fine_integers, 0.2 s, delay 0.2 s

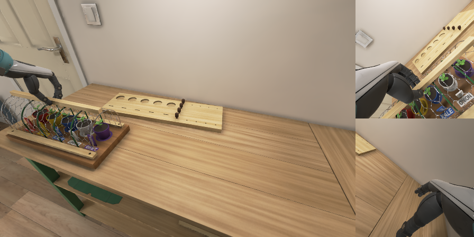R 502 -308 239, 0 0 -100, 100 0 0, 96, tips 15 -12 123, 21 106 124, 4 106 125. L 402 608 164, 1 1 -100, -99 -16 -1, 10, tips 16 -33 124, 24 -59 126, 7 -59 125. Base. Head 27 37. Camera 207 40 417, 70 37 -61, 46 -89 0
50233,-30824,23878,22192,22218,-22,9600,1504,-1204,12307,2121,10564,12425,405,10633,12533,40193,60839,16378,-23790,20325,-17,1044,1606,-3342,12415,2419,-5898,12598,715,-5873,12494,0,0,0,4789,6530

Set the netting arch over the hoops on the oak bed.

50224,-30837,23882,22191,22219,-18,9600,1500,-1198,12308,2123,10560,12426,403,10630,12534,40200,60850,16038,-23795,20316,-26,0,1705,-5342,11615,2247,-4899,12189,596,-4790,12000,-1,24,4,4770,6546
